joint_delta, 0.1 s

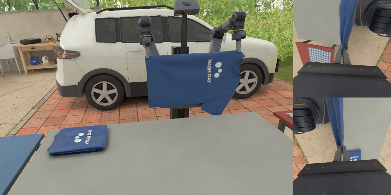R joints 6 -31 8 95 -16 102 -97, 218 -316 472, 22 0 -98, 98 1 22, 4. L joints 1 -30 5 95 -18 103 -94, 219 322 472, 22 0 -98, -98 0 -22, 4. Torso joints 530. Base. Camera 1630 -439 747, -92 7 -38, 9 99 -5

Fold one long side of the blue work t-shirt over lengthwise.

R498494487545497474500496 L498494484544496474498496 B500500500
